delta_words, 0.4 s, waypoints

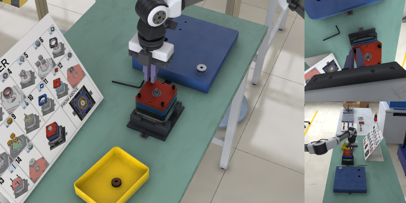R 1 904 933, -1 100 -1, 90 1 -44, 8. Camera 1024, 0 73 68, 100 -1 0

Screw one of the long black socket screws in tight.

R right 2 up 1 away 2 cw 51 tipright 1 close 8
